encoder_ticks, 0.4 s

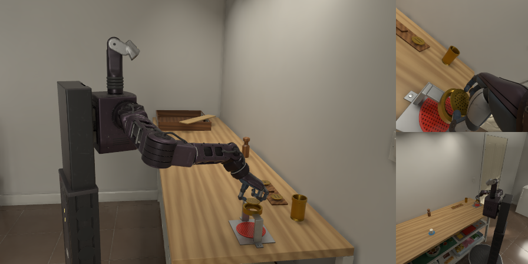R joints 106 101 -118 112 53 -54 53, 389 -478 116, 0 0 -100, 88 -47 0, 28, tips 14 12 91, 13 68 92, 5 38 54, -8 36 47, -18 34 43. Torso joints 677. Base. Camera -301 -1295 627, 48 84 -25, 87 -48 4
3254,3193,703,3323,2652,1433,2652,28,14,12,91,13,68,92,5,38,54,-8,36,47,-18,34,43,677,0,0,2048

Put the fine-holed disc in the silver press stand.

3241,3182,683,3310,2634,1462,2674,13,13,19,89,14,59,89,5,38,54,-8,36,47,-18,34,44,677,0,0,2048
